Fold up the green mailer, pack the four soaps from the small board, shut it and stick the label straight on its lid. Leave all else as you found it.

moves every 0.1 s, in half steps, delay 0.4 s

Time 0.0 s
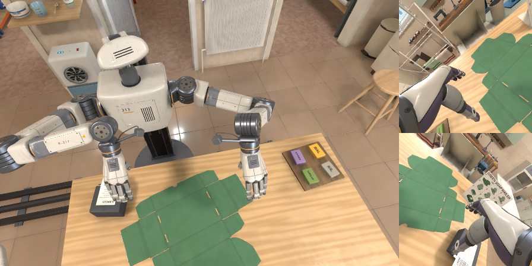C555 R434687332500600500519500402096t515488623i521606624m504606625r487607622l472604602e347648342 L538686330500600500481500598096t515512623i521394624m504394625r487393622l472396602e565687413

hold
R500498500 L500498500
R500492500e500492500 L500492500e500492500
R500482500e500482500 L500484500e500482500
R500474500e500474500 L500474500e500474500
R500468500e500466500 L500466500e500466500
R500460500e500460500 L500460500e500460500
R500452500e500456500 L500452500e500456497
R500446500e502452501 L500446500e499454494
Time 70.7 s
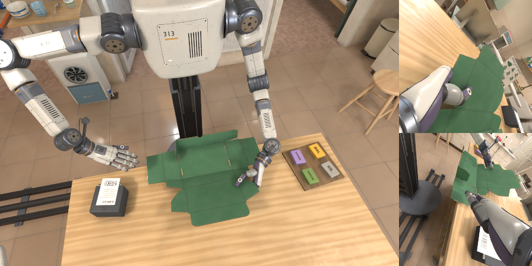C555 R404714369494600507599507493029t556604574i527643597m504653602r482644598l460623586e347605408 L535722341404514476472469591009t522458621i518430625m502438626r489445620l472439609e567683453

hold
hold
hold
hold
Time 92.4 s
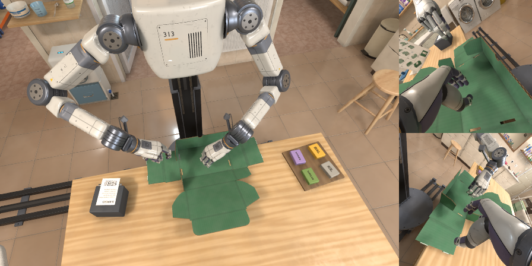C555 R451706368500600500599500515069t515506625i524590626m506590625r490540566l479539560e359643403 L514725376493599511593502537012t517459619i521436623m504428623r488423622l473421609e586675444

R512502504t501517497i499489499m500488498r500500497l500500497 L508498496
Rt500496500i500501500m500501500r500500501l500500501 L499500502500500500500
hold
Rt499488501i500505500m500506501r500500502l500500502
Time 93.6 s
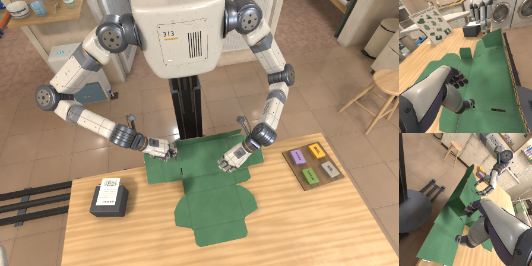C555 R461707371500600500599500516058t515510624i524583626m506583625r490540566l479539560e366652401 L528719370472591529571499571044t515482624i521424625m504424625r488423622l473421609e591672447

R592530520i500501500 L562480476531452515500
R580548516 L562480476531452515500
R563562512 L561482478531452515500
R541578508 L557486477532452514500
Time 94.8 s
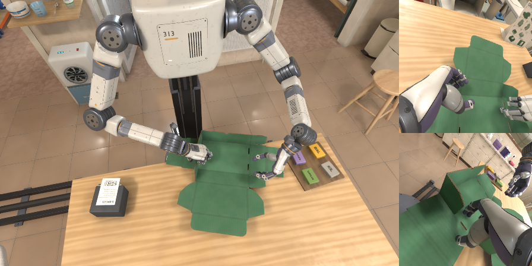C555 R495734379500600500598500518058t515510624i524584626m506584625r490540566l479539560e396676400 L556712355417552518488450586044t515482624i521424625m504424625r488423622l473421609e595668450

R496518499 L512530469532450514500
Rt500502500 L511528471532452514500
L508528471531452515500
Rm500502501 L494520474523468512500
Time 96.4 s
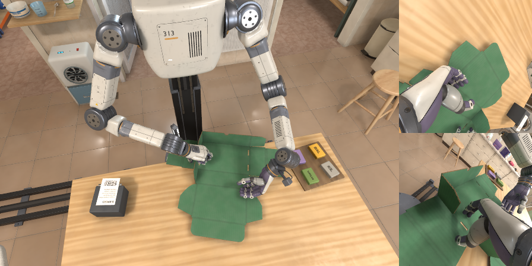C555 R495735379500600499598500518058t515510625i524583625m506583625r490540566l479539560e396676400 L537723337403524498477412541044t515483624i521424625m504424625r488423622l473421609e579677431

hold
Ri501502501
L501502496
L501504496r500499500
Ri500502500 L501504496499500502500
Rm499503501
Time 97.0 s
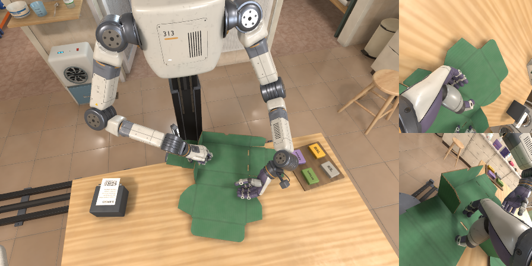C555 R495735379500600499598500518058t515510625i524583625m506583625r490540566l479539560e396676400 L537723337403524499478412541044t515483624i521424625m504424625r488424622l473421609e579677430

hold
Lr499499500
Lt500495500i500505500m500504500r500505500l500505500
hold
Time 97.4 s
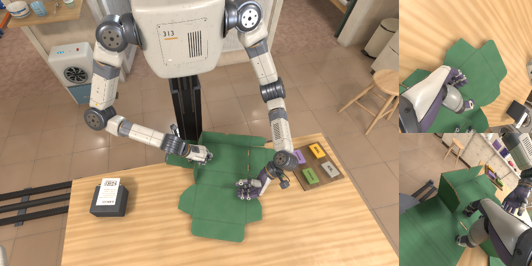C555 R495735379501600499598500518059t515510625i524583626m506584625r490540566l479539560e396676400 L537724337403524499478412542044t515483624i521424625m504424625r488423622l473421609e578677430

Rm500502501 Lm500504500r500505500l500505500
Lt500496500i500504500m500504500r500505500l500505500
Li500504500m500504500r500505500l500505500
Lt500497500i500504500m500504500r500505500l500505500
Lt500496500i500504500m500504500r500505500l500505500
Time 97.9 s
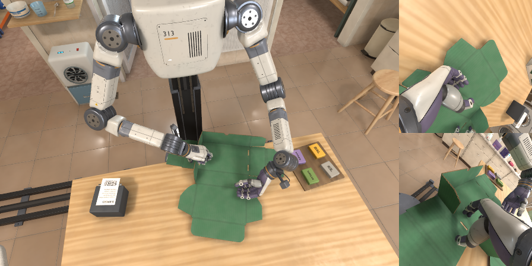C555 R495735379501600499598500518059t515510625i524583626m506584625r490540566l479539560e396676400 L537724337403523499478412542035t515478624i521429625m504428625r488428622l473426609e578677430

Rt500504500 Li500504500m500504500r500505500l500505500
Rt500505499i500502499 Lt500496500i500504500m500504500r500505500l500505500
Lt500496500i500504500m500504500r500505500l500505500
Lt500496500i500504500m500504500r500505500l500505500
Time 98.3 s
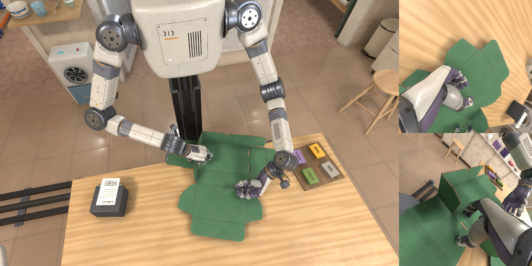C555 R495735379501600499598500518059t515510625i524583626m506584625r490540566l479539560e396676400 L537724337403523499478412542027t515475624i521433625m504433625r488434622l473432609e578677430

Ri500499500 Lt500496500i500505500m500504500r500505500l500505500
Lt500496500i500505500m500504500r500505500l500505500
Lt500496500i500505500m500505500r500505500l500505500
Rt500506501 Lt499496500i500505500m500505500r500505500l500505500
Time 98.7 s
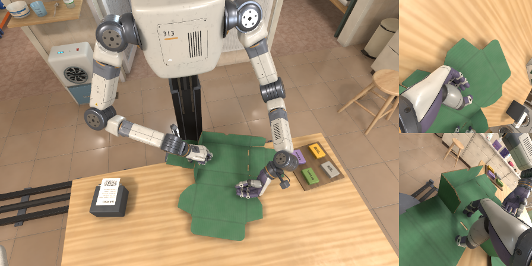C555 R495735379501600499598499518060t515509624i524585625m506584625r490540566l479539560e396676400 L537724337403523499478412542017t515470624i521439625m504438625r488441622l473439609e578677430

Lt499496500i500505500m500505500
Lt500495500i500505500m500505500
Lt500495500m500504500
Lt500495500m500503500
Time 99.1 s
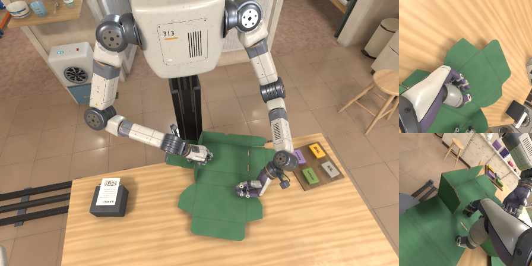C555 R495735379501600499598499518059t515509624i524584625m506584625r490540566l479539560e396676400 L537724337403523499478412542006t515465624i521445625m504444625r488447622l472445609e578677430

Lt500496499i500503499
Rt499506500 Lt502484494i499509496m500504498
Lt502483493i499510496m500505498
Lt501493497i500505498m500502499
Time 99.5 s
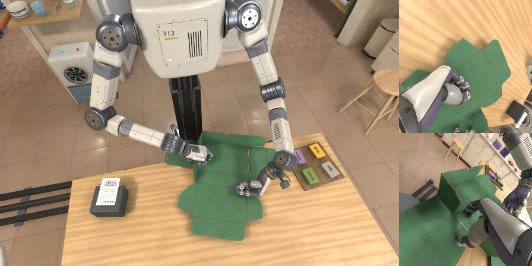C555 R495735379500600499598500518059t515510624i524584625m506584625r490540566l479539560e396676400 L537724337403523499478412542000t515460625i521448626m504449625r488449622l473447609e578677430

Rm501502502 Lt501498499i500503499m501500500
Lt501499499i500503499
Rt499507500
Rt499507500 Lm500501500
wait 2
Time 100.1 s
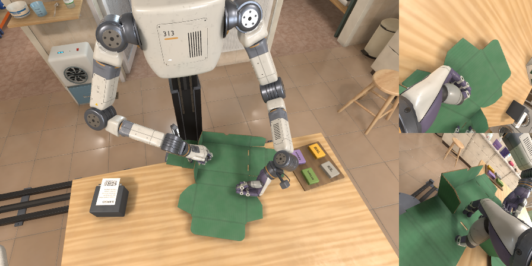C555 R495735379501600499598500518059t515510624i524584625m507583625r490540566l479539560e396676400 L537724337403523499478412542000t515459624i521449626m505450625r488449622l473447609e578677430

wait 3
R497494500m500502501 L536480502i500502500m500499500
R497466500 L569462504497504498500t500504501i500494501m499492501r499493501l499493501
R500426500t500501500 L574464504487520491500t500516501i501482501m499479503r499482501l498484501
R495402504t500496500m500499499 L548482505477538483500t500523501i501480500m500479500r500480500l499481500
R467414521500508500500t501495500m500498499e461482513 L532492504470546480500i500481499m500487499r501487499l501483499
R436444540502518501500 L525498503468548479500m500491498r501491499l501489499
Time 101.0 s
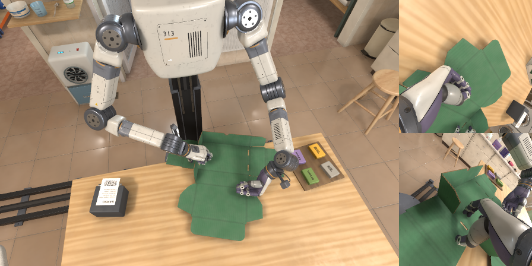C555 R495734379500600500598500518055t514515625i524584625m507585626r490540566l479539560e396675400 L541721337403524499478412542000t515459623i521448626m504450625r488449622l472447609e582675431

R416470557502526501500 L522500504469548478500r500494499l501494499
R410486565500528500500t500499500 L521498505469546478500
R420504575500524500500 L521500505468546479500r500498500
R436520584500520500500 L524500505468548479500
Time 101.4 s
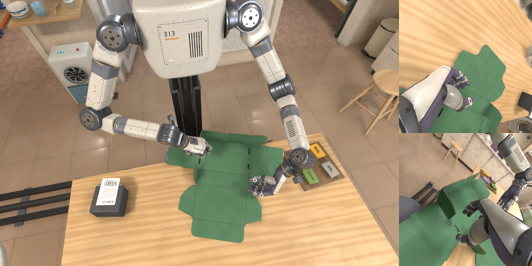C555 R491717382500600499599500514057t515512625i524584625m507584626r490540566l479539560e387672402 L552718339409536518482423561038t515481625i522426626m504429626r487428622l472425610e587670427

R458536591500516500500 L521502505469548478500
R471546598500514500500 L521500505469548478500
R476554597500512500500 L521500508468548479500
R479564589500510500500 L521500508468548479500
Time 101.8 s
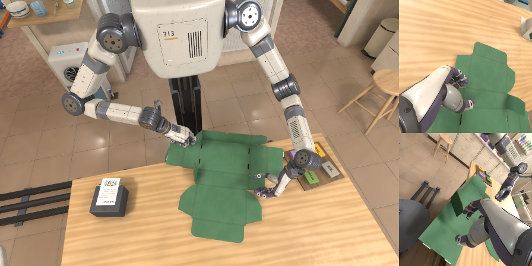C555 R474715395500600500600500496058t515511625i524584625m507583625r490540566l479539560e370662419 L557718340425555536495440580044t515483625i521423626m504424625r487423621l472421609e590667425

R487582552500506500500 L519500509468546479500
R493594517 L520502510469546478500
R498566496 L521502508469548478500
R499526494 L520502510470548480500
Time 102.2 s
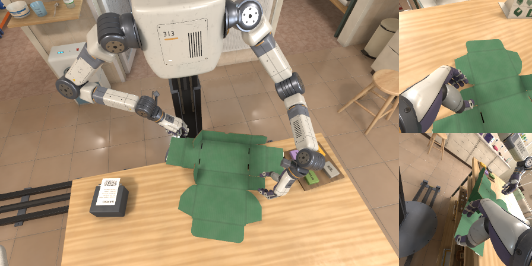C555 R467725415500600500599500486058t515511625i524584625m507583625r490540566l479539560e365657436 L562719342450575544516459590044t515483625i521423626m504424625r488423622l472421609e593665424

L521502513470546480500
R499500502 L519502514468546479500
L521502513469548478500
L521504513471548479500
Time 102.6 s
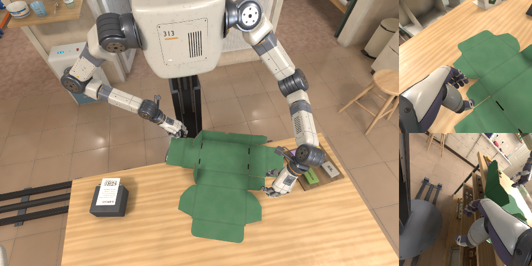C555 R466739419500600500599500485058t515511625i524584625m507583625r490540566l479539560e368660438 L567720344477590538541474587044t515483625i521423626m504424625r488423622l472421609e597663427

L522504514470548480500
L522504514468546479500
L524504515468546479500
L524504515468548479500
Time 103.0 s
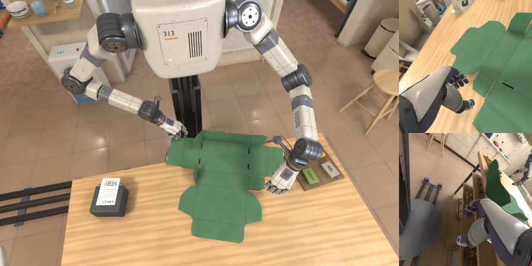C555 R466739419500600500599500485058t515511625i524584625m507583625r490540566l479539560e368660438 L572720346502598521565483574044t515483625i521423626m504424625r488423622l472421609e601661432

L524506515469548478500
L521512515471546479500
L509538521479534485500
L497562528486520492500
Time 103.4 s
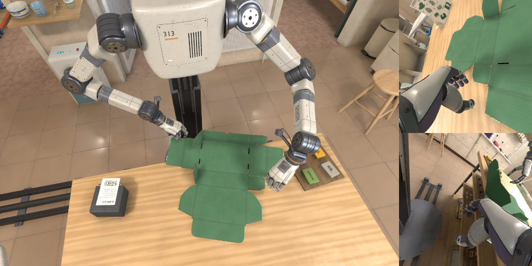C555 R466739419500600500599500485058t515511625i524584625m507583625r490540566l479539560e368660438 L578721348519598495584486552044t515483625i521423626m504424625r488423622l472421609e605658440

L492564521492510497500
L497546508
L500528500
L500518500
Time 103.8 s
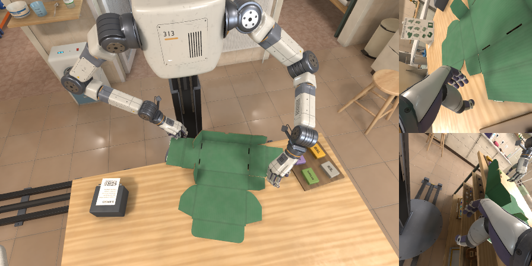C555 R466739419500600500599500485058t515511625i524584625m507583625r490540566l479539560e368660438 L581726351527592472594481530044t515483625i521423626m504424625r488423622l472421609e606657446

hold
L503514502
Li501497501
Li501496501
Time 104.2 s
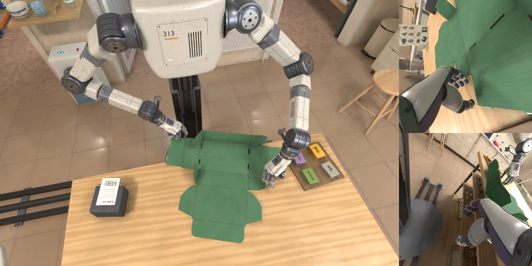C555 R466739419500600500599500485058t515511625i524584625m507583625r490540566l479539560e368660438 L580734352527591468594482527043t515483625i521425625m504424625r488423622l472421609e604659446

Li501495501
hold
Li501494501
R503498500
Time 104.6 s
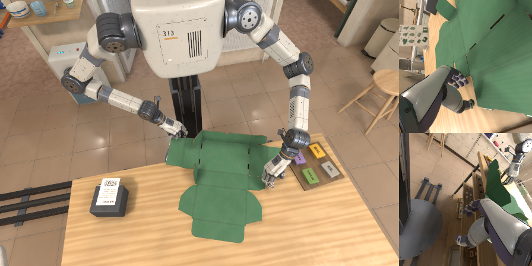C555 R466739419500600500599500485058t515511625i524584625m507583625r490540566l479539560e368660438 L580734352526591468595483528043t515483625i520426625m504424625r488423622l472421609e604659447

Li502493501
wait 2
R500484490 L500512507i502493502
R499470482 L497510515502498497500i502492502
R498472479500498500500 L494510518
R496486485 L491510519
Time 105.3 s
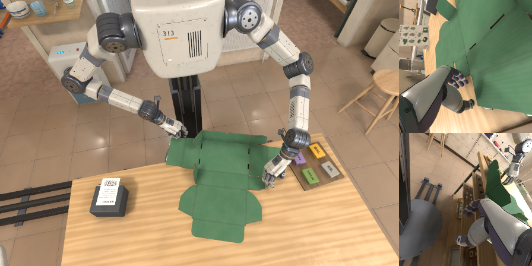C555 R466739419500600500599500485058t515511625i524584625m507583625r490540566l479539560e368660438 L580734352526591468595483528043t515483625i521425625m504424625r488423622l472421609e604659447

R489494487500498500500 L490510517504498498500i503492500
R482498484500496500500 L489510519504496498500i503492500
R468500479500492500500 L483510523503492500500i503492500
R459502475502488501500 L478510526503488500500
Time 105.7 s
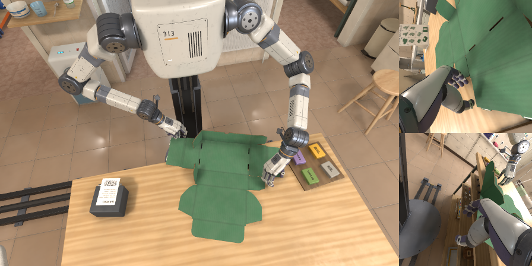C555 R465734416500600500599500486058t515511625i524584625m507583625r490540566l479539560e366658435 L579734354527591468594482529043t515483625i520425626m504424625r488423622l472421609e605658449

R449502468502486501500 L473510530504486498500
R446500463500484500500 L469510532504486498500i503492501
R444500461500484500500 L466510532503484500500
R447500461500484500500 L465510534503484500500
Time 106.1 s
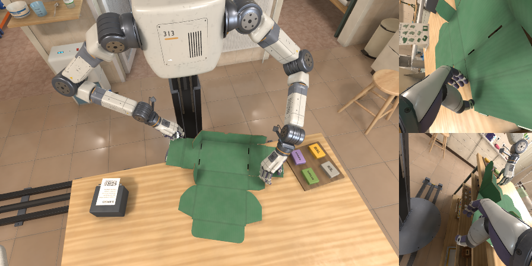C555 R460734412500600500600500491058t515511625i524584625m507583625r490540566l479539560e362654428 L576734357529591470592482534044t515483625i521424625m504424625r488423622l472421609e605658452

R447500461500484500500 L465512534503484500500
R448500459500484500500 L466510532503484500500
R450502461500486500500 L466510532503484500500
R456500463502486501500 L468512531504486498500i503491500
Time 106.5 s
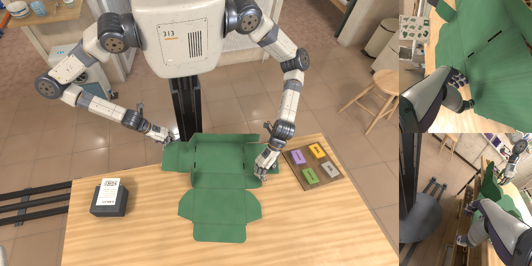C555 R449734404500600500600500502058t515511625i524584625m507583625r490540566l479539560e356643415 L570734363532591473588482544044t515483625i521424625m504424625r488423622l472421609e602660457

R462500467502488501500 L470512528504488498500
R470500473500490500500 L473510523504490498500
R477500481500492500500 L480510517504494501500
R487500488 L488510513503496500500i502492501
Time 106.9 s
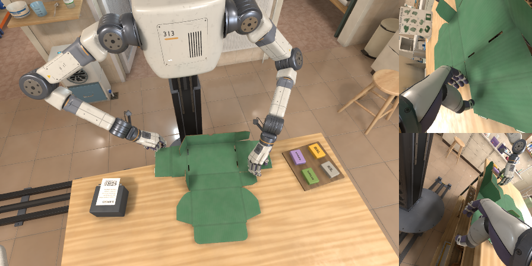C555 R438734396500600500599500513058t515511625i524584625m507583625r490540566l479539560e354634407 L564734368535591476583482553044t515483625i521424625m504424625r488423622l472421609e598664463

R493500492
R498500496
hold
hold
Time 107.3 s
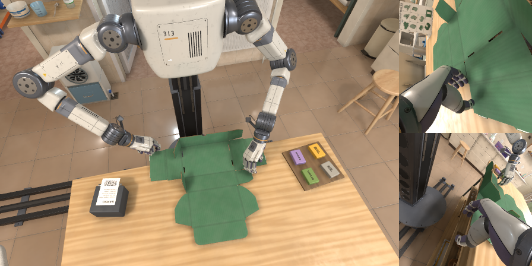C555 R433734392500600500598500518058t515511625i524584625m507583625r490540566l479539560e353632405 L560734371536591478580482557044t515483625i521423625m504424625r488423622l472421609e594666466

hold
Li504492502
hold
R499502502
L498512506506500499500
Li504491500
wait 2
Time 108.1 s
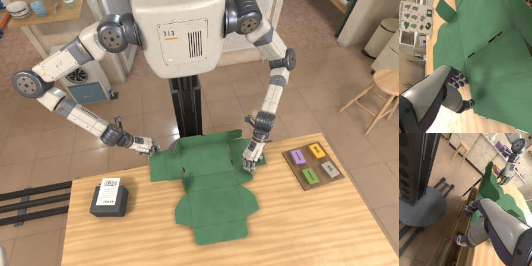C555 R433734391500600500598500518058t515511625i524584625m507583625r490540566l479539560e353632405 L560733371536591478580482558044t515483625i521424626m504424625r488423622l472421609e594666466

hold
hold
hold
hold
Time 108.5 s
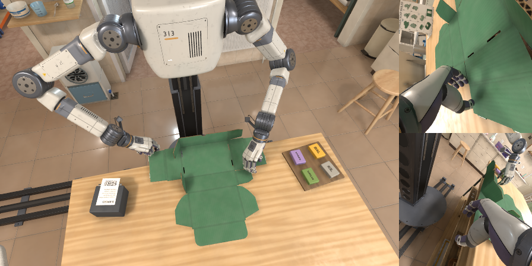C555 R433734392500600500598500518058t515511625i524584625m507583625r490540566l479539560e353632405 L560733371536591479580482558044t515483625i521424626m504424625r488423622l472421609e594667466

hold
Li504491500
hold
hold
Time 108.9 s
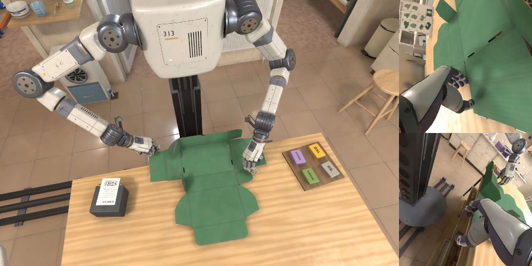C555 R433734392500600500598500518058t515511625i524584625m507583625r490540566l479539560e353632405 L560733371536591479580482558044t515483625i521424626m504424625r488423622l472421609e594667466

R500478503 L499486504
R502458507 L507460500
R516456502500504507500 L533432482503494502500i502496501
R531470495498508516500 L554424467507484508500i498505500
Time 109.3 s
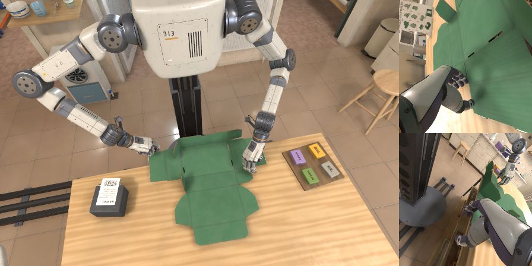C555 R433734392500600500598500518058t515511625i524584625m507583625r490540566l479539560e353632405 L560734371536591479580482558044t515483625i521423625m504424625r488423622l472421609e594667466

R540494490497510520500 L546444464514470515500i497508500
R537514487497510518500 L524472468521458523500i497507499
R523516492499508512500 L508488471526450526500e472534464
L506490472526446526500
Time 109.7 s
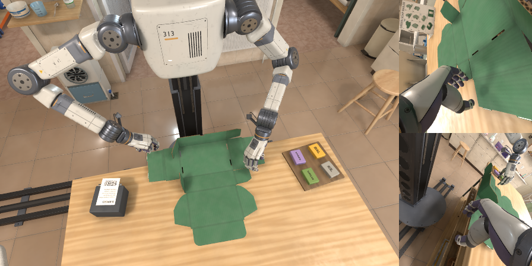C555 R435727392497600500599503517058t515511625i524584625m507583625r490540566l479539560e352629405 L564724370535592482578482559048t515483625i525415626m504424625r488423622l472421609e600662464

L506490472526446526500
L507492473523448527500
L510492473523448527500
L511494475523448527500
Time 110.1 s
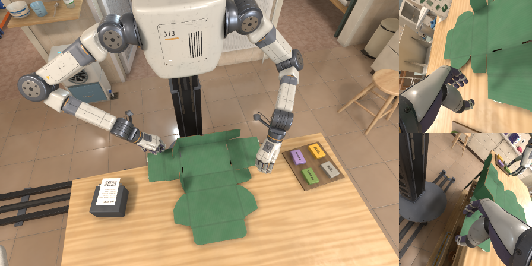C555 R440729390486599499598514511058t515511625i524584625m507583625r490540566l479539560e356637404 L568718364522597504560483578044t515483625i521424625m504424625r488423622l472421609e596666456

L511494475524448525500
L509494477526448526500
L509494477526448526500
L509494477523448527500
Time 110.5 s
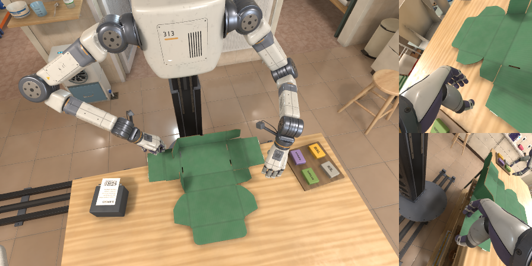C555 R440729390486599499598514511058t515511625i524584625m507583625r490540566l479539560e356637404 L569717359497597524532478592044t515483625i521424625m504424625r488423622l472421609e592671449

L509494477523448527500
R500502500 L508498479524448525500
R500510500 L501504478524448525500
R500520500 L495510476523448527500
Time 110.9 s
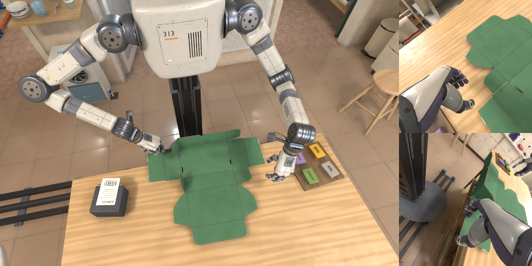C555 R440729390486599499598514511058t515511625i524584625m507583625r490540566l479539560e355637405 L570715355468588534502464593044t515483625i521424625m504424625r488423622l472421609e588673442

R500524500 L491514476523450527500
R502522501 L489516477524448525500
R499518502 L488518479526448526500
R499514502 L488518479524448528500
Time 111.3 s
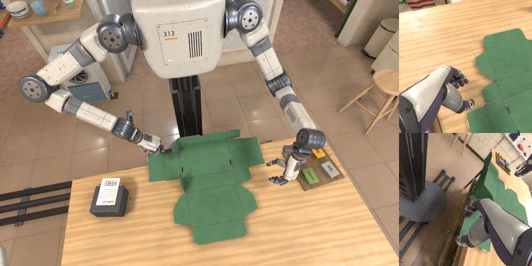C555 R440730390486599499598514511058t515511625i524584625m507583625r490540566l479539560e356638404 L570715350440574531477448582044t515483625i521424625m504424625r488423622l472421609e583675437

R499512502 L487518478523448527500
R499512502 L485518479524448525500
R499510502 L485516479524448525500
R499508502 L484516481522452524500
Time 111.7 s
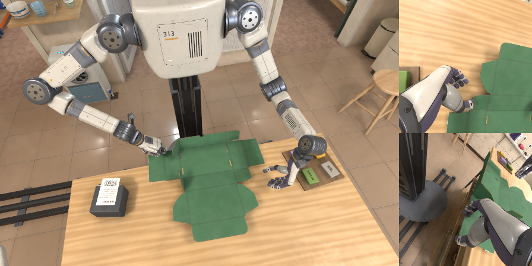C555 R440734390486599498598514511058t515511625i524584625m507583625r490540566l479539560e357640405 L567717345419556515463429560044t515483625i521424625m504424625r488423622l472421609e577678433

L489510487514468515500
L495504496505488506500
R500502500m500501501
L500500500500500500500
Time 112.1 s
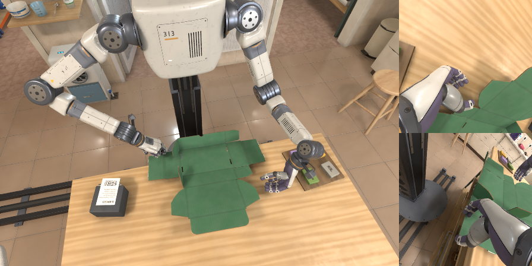C555 R440736391486599499598514510058t515511625i524584625m506583625r490540566l479539560e357641405 L564720340408539491460414533044t515483625i521424625m504424625r488423622l472421609e570681432

hold
Rm500502500
L486496502493502500500
L465488507480508503500
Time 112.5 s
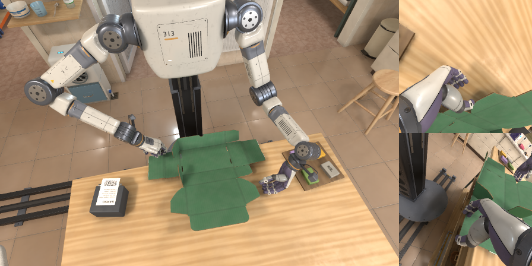C555 R440736391486599498598514511058t515511625i524584625m506583625r490540566l479539560e357641405 L563721339408535484462411525044t515483625i521424625m504424625r488423622l472421609e569681432

L446486505479512505500
L440490498488514506500
L437498491497516508500
L438502487501518508500
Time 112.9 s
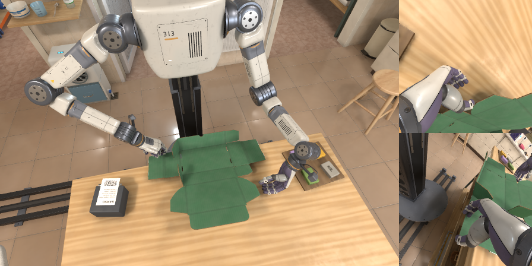C555 R440736391486599499598514511058t515511625i524584625m506583625r490540566l479539560e357641405 L561720339408534483462412529044t515483625i521424625m504424625r488423622l472421609e567682434

L435502487501520508500e498494472
L437502488501520508500e504492471
L451502492502516507500
hold
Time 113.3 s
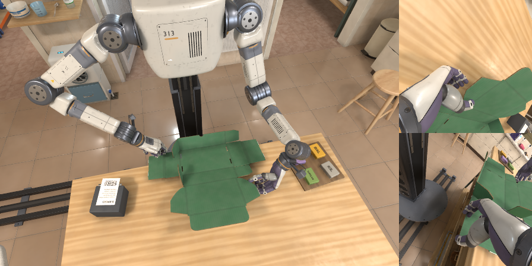C555 R440736391486599498598514511058t515511625i524584625m506583625r490540566l479539560e357641405 L548718338405529491470413539044t515483625i521424625m504424625r488423622l472421609e563683432

Rm500502501 L494500498
hold
hold
Rm500503500
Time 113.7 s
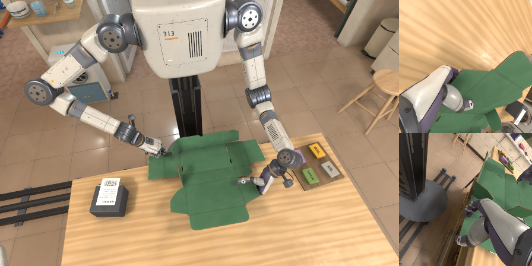C555 R440736391486599499598514511058t515511625i524584625m506583625r490540566l479539560e358641405 L537718336403524503480411541044t515483625i521424625m504424625r488423622l472421609e563682427

L500500500
hold
L500498503
hold
